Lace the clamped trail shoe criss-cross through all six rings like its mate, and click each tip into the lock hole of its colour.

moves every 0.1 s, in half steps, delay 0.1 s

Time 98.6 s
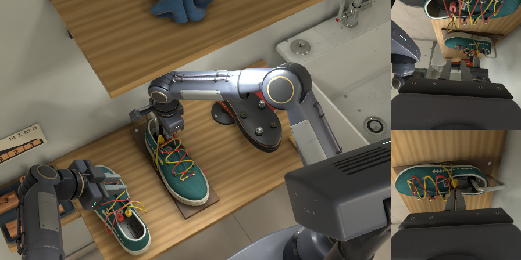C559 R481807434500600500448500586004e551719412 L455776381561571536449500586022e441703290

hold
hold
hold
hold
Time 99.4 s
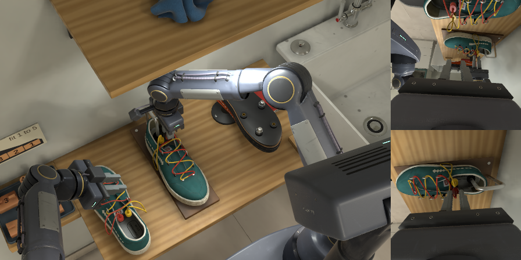C559 R481805434500600500449500586016e551719412 L455776381561571536449500586022e441703290

R503482497
R501486499
R501492499
hold
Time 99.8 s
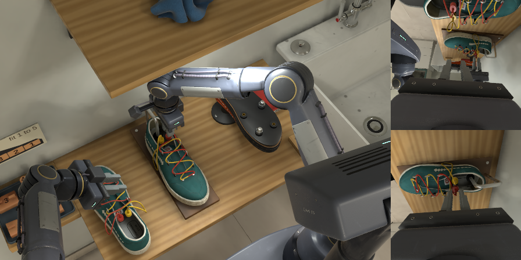C559 R481802434501600500449500586016e551717411 L455776381561571536449500586022e441703290

hold
hold
R503498500500500500484
hold
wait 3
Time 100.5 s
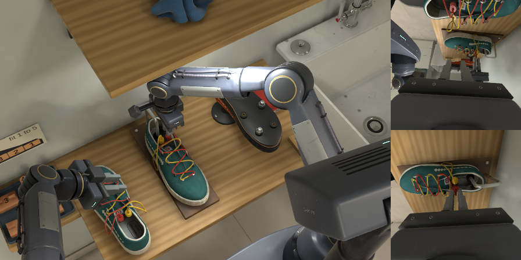C559 R481802434501600500448500586003e551717411 L455776381561571536449500586022e441703290

hold
R503502500
R503506500
R503510500
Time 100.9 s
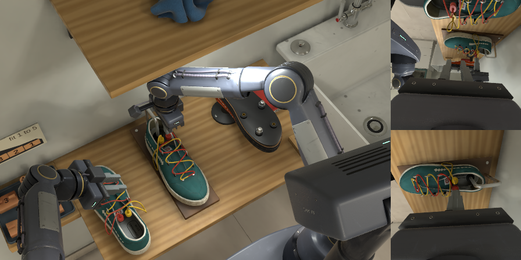C559 R481802434501600500448500586000e551717411 L455776381561571536449500586022e441703290

R504518499
R504522499
R504524499
R504524499
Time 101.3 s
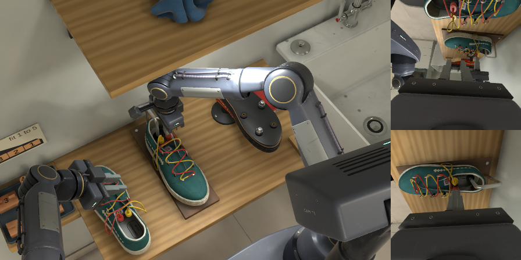C559 R481803434500600500449500586000e551718411 L455776380561571536449500586022e441703291

hold
R504522499
R504518499
R504512499e501508507
R504504499e504506507
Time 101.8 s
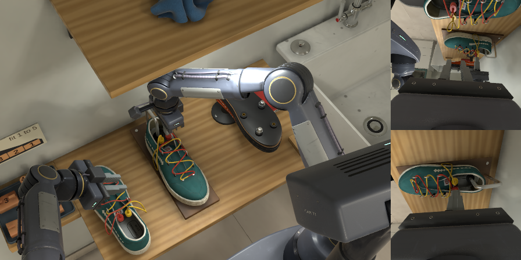C559 R481803434500600500449500586000e551718411 L455776381561571536449500586022e441704291

R504500499
R504498499
R504498499500500500516
hold
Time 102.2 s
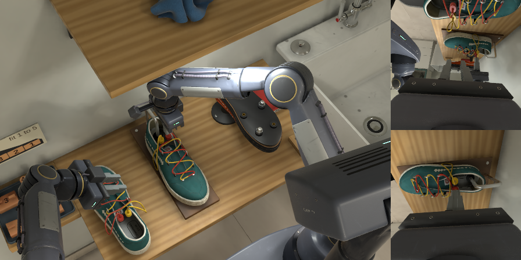C559 R481803434501600500449500586000e551718412 L455776381561571536449500586022e441703291

R503500500
hold
hold
hold
hold
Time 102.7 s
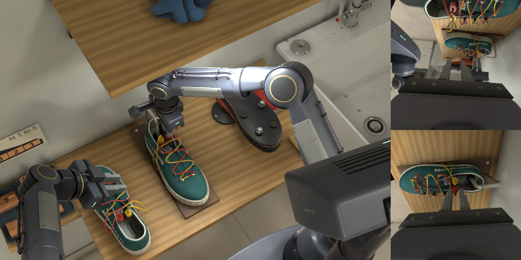C559 R481803434501600500448500586016e551718412 L455776381561571536449500586022e441703290

hold
R504482499501500501540
R511466497500496503540
R531448492500484506530
R555440489500472508500
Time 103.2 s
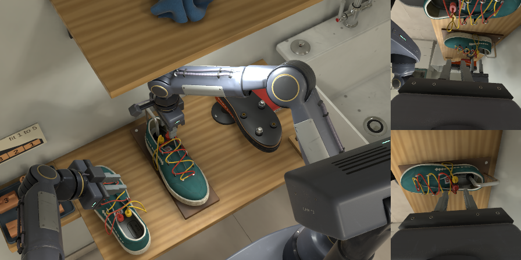C559 R481799434500600500448500585045e553716411 L455776381561571536449500586022e441703290

R582438482498456513500
R604444479497446517500
R615446476497440520500
R615448473498440518500e638464477
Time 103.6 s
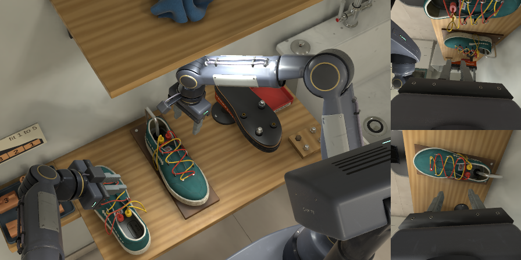C559 R497787431491600498425494566060e574704409 L455776381561571536449500586022e441703290

R611450474497440517500e627472465
R602454477495446515500e604476456
R580464482497458511500
R554476487497470508500
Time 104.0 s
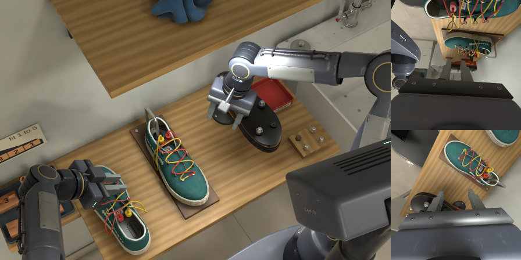C559 R520777425480598491406484530060e601697401 L455776381561571536449500586022e441703290

R526488492498484504500
hold
hold
hold
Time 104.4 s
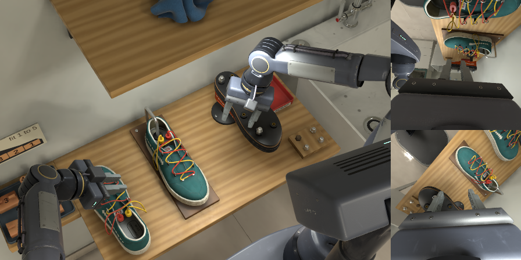C559 R527774424478597487403480517060e607695397 L455776381561571536449500586022e441703291

hold
hold
hold
hold
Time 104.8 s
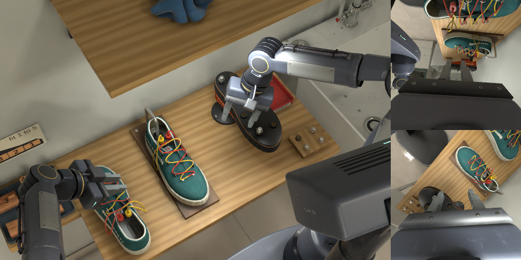C559 R527774424478597487403480517060e607695397 L455776381561571536449500586022e441703291

hold
hold
hold
hold
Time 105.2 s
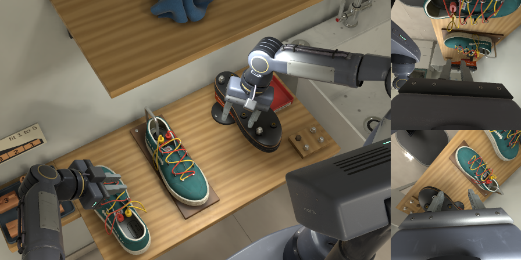C559 R527774424478597487403480517060e607695397 L455776381561571536449500586022e441703291

done
